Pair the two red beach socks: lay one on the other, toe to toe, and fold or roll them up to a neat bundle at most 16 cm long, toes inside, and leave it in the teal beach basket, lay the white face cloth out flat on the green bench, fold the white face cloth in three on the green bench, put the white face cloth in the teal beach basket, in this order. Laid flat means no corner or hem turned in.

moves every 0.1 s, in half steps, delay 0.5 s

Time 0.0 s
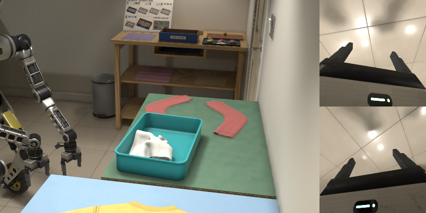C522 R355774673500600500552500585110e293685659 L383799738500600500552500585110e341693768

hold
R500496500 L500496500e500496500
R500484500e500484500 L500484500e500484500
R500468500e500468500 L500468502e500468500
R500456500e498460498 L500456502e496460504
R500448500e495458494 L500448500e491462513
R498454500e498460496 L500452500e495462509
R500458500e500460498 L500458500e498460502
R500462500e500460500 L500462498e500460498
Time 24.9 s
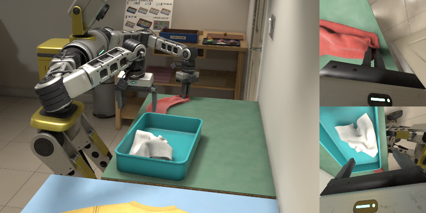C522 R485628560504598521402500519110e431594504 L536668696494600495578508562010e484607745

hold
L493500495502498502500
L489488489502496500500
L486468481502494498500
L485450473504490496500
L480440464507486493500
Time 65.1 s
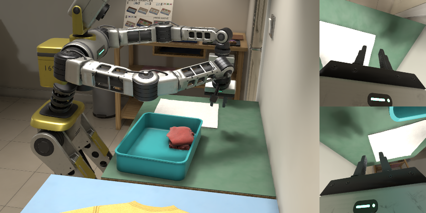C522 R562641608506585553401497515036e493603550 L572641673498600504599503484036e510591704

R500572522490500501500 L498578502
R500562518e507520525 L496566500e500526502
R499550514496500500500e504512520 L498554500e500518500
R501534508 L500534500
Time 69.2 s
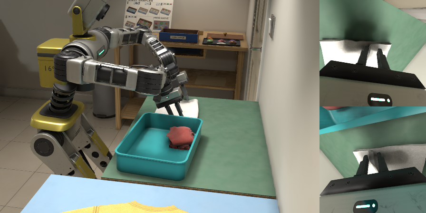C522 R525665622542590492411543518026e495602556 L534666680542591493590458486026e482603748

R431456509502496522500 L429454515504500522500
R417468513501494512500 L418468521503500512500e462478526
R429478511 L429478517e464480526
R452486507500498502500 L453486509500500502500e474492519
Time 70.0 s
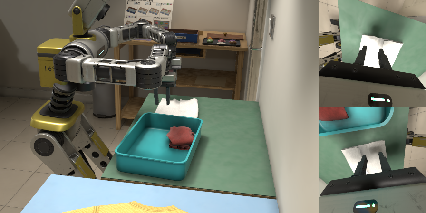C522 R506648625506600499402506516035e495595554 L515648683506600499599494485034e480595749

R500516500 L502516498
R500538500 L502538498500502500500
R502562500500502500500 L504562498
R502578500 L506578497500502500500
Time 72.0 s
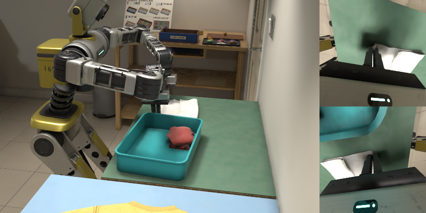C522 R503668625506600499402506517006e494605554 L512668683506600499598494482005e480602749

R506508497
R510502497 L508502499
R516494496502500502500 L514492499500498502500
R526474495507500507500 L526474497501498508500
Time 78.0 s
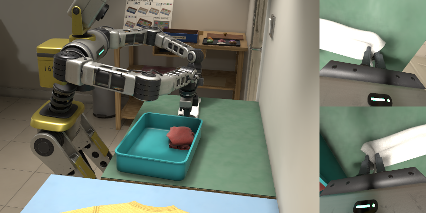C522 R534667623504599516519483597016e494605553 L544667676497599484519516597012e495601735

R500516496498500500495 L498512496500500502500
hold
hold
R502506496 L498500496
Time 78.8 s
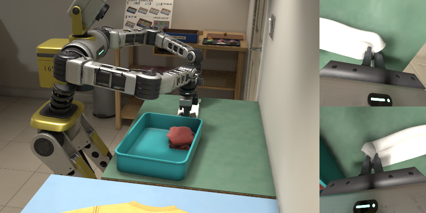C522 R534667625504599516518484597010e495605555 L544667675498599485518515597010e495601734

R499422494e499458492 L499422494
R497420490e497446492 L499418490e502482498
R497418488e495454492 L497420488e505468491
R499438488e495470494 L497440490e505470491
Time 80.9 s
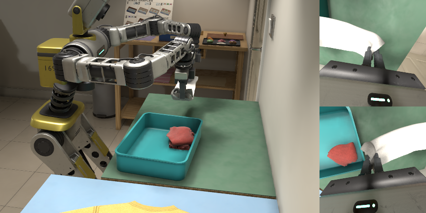C522 R526634606504599515519484597010e486590537 L536635657497599486520515597009e500587726

R441502392 L446502389500502500500e511492396
R443504391498502502500 L447504391500502500500e503494395
R445512395498502502500 L447510395500502500500e496498398
R448524403 L452524404500502500500
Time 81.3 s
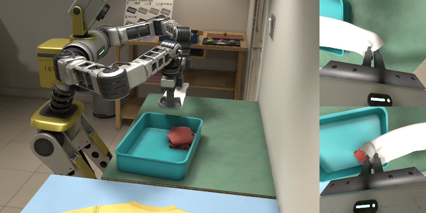C522 R513634582504599515521485597010e468592517 L524634632497599487521514597009e507584709

R460552422498502500500 L462552423500502500500
R472578445 L474578444500502500500
R483582468498502502500 L486584465
R490576483 L494578483
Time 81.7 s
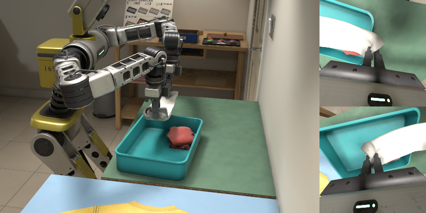C522 R500635558504599513522486597010e443594506 L512635608497599488522513597009e510582687

R497568492 L500570496e499530490
R500560498e502504500 L502562500
R500544500 L500544500
R500528500 L500530502
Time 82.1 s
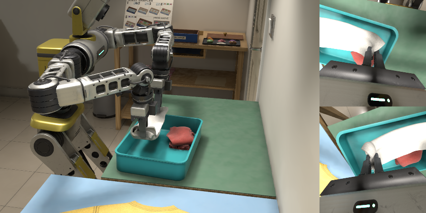C522 R491648539503599513523487596010e423597503 L502648589497599489523512597009e508589667

R500516498 L502516504
R499504494500500500510 L503504506500500500511
R499502490 L503502510
R499502490498502500521 L503502510500500500520
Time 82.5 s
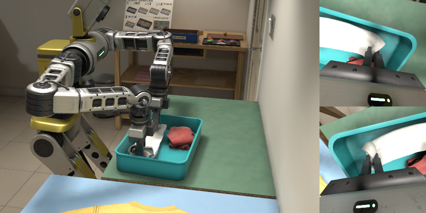C522 R490663538503599512523487596010e423598503 L502662588497599488523512596009e508595665

R497500490 L503500510
R497498490 L503498510
hold
hold
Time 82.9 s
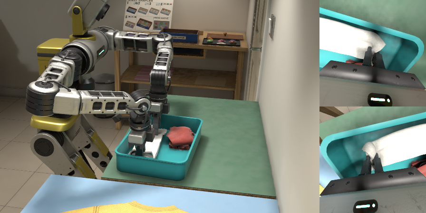C522 R490665537503599512523487596020e423598503 L502665589497599488523512596020e508596666

hold
R500488498 L500488502
R500472496 L500472504
R497448492 L501446508
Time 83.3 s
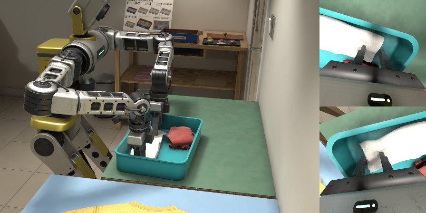C522 R489665535503599512524488596040e421598503 L503665591497599488523513596040e509596668

R497426490 L501426510
R497408492 L503408510
R501396492500500500524 L503398508502500500524
R508398483496500500500 L507398513506500499500
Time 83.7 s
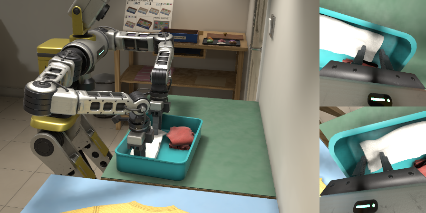C522 R489664535503599512524488596040e421598503 L503664591497599488523512596040e509595668

R513406474492500503540 L512404521510500497540
R521414468488500505500 L515412527512500497534e486444503
R523422466486500505516 L515424529514500497517
R519442472488500503500e539484504 L512442523512500499500
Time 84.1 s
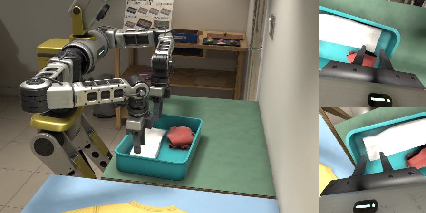C522 R489646533503599512524488596043e419596503 L503646593497599488523512596041e509585672

R514462480492500501500e524484504 L508462515508500499500
R507482489 L505482508
hold
hold
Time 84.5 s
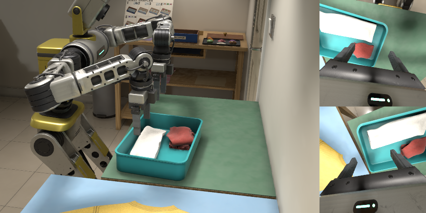C522 R492627528502600506524493597098e425595503 L505627597499600494524506597098e507576673

hold
R500500500
hold
hold
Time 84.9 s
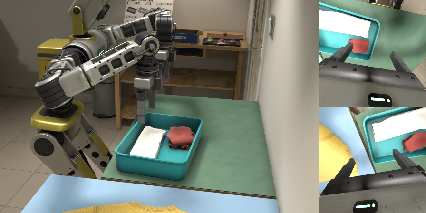C522 R495618523501600500524499597110e431592504 L507618601500600500524500597110e505571673

hold
hold
hold
hold
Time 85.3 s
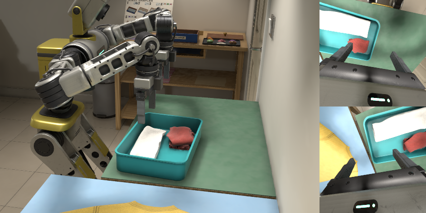C522 R495618523501600500524500597110e431592504 L507618601500600500523500597110e505571673

hold
hold
hold
hold
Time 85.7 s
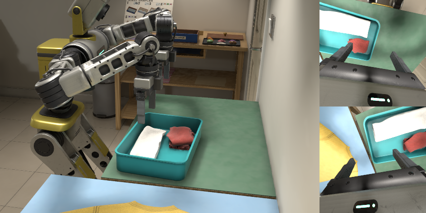C522 R495618523501600500524500597110e431592504 L507618601500600500523500597110e505571673

done
